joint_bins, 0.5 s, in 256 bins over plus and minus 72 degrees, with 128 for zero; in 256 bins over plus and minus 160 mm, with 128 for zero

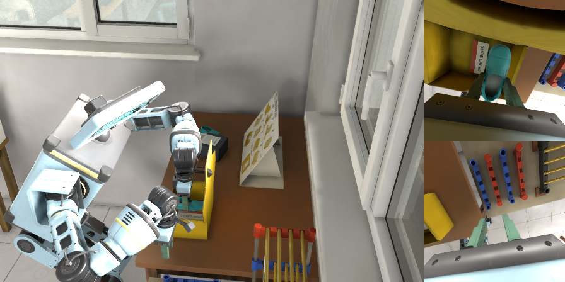R joints 122 65 -66 115 99 -110 -126, 450 -340 160, -1 0 -100, -6 -100 0, 36. L joints 136 0 -90 84 102 -92 84, 469 -75 133, 0 2 -100, 1 -100 -2, 41. Torso joints 300. Base. Camera 712 -1336 1253, -10 83 -55, 99 11 -1

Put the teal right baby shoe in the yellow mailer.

128 128 128 128 128 128 128 84 118 128 119 132 119 139 131 77 127 128 128 128
